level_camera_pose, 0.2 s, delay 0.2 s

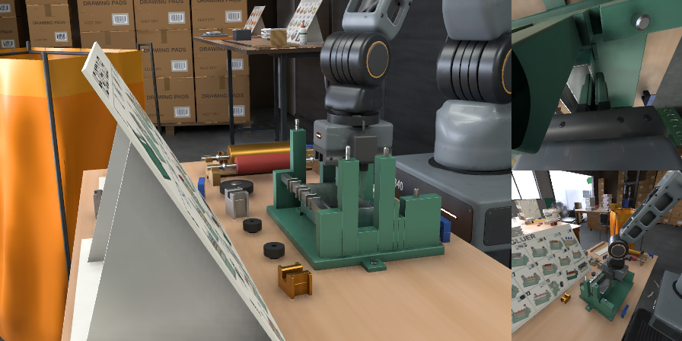R 125 251 815, -3 100 -1, 97 3 23, 3. Base. Camera 297, -1 25 97, 100 3 0
R531563454497600499597503523003 B500500500

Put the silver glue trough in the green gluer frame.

R531564454498600501597502523000
